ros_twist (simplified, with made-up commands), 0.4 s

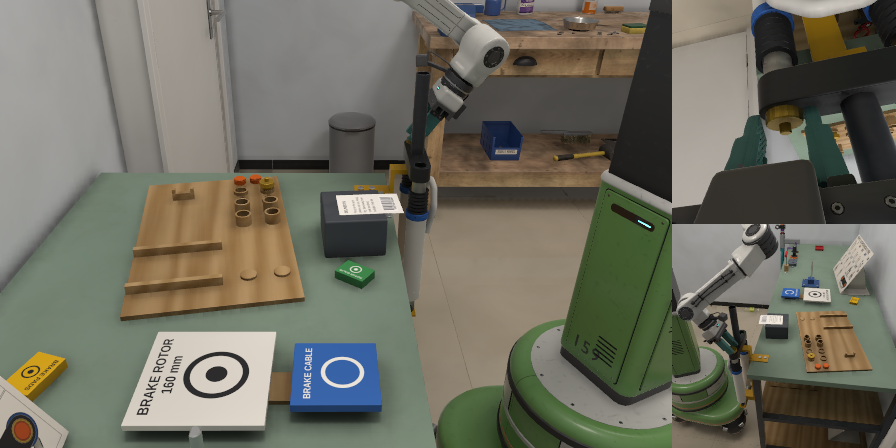R 188 -418 110, 51 -25 -82, 44 90 0, 36. Base. Camera 840 590 558, -36 -79 -49, -91 42 0

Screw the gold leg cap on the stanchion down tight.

twist: {linear: {x: 0.001, y: -0.005, z: 0.017}, angular: {x: 0.00, y: 0.00, z: 0.00}}
gripper: {position: 0.041}
cmd_vel: {linear: {x: 0.000, y: 0.000}, angular: {z: 0.000}}
